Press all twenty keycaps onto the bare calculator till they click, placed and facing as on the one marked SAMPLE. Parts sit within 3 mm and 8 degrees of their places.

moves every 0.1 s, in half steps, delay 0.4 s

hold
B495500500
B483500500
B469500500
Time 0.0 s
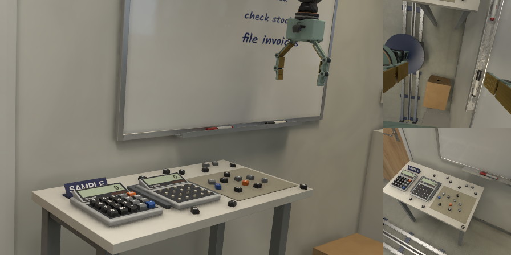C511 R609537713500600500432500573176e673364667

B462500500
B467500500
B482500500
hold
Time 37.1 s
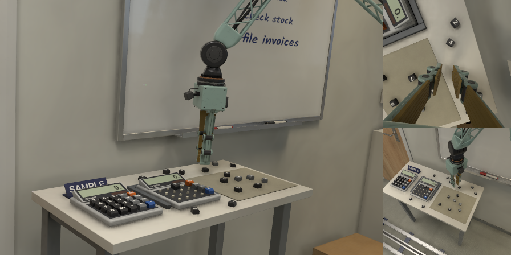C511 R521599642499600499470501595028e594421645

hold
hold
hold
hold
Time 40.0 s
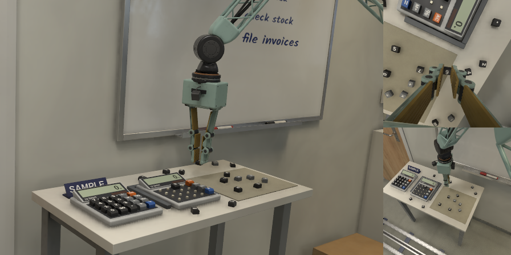C511 R514593616500600502407500536019e595423628

R470504393497416504500
R474506406498426502500
R480514430496444501500
R488522453496464501500
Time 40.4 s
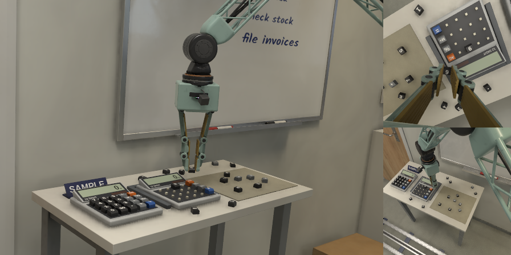C511 R508593592501600501404501471019e593430613

R494526479496484501500
R499522496
R500514502498500502500
hold
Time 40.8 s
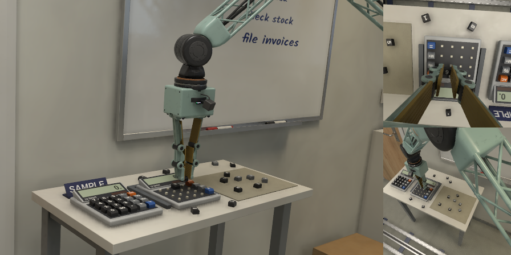C511 R504596576501600502425501434019e591438604

hold
R500500502
R500504502
R500510500
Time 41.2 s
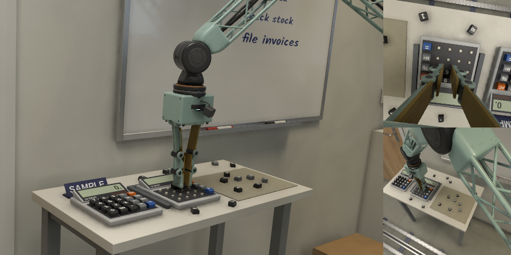C511 R503599575500600500426500432019e590439604

R500516500
R500514500
hold
hold
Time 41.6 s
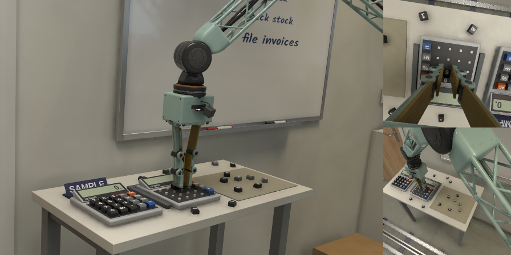C511 R503600575500600500426500432019e590440604

R500500500500500500510
R500500500500500500509
hold
hold
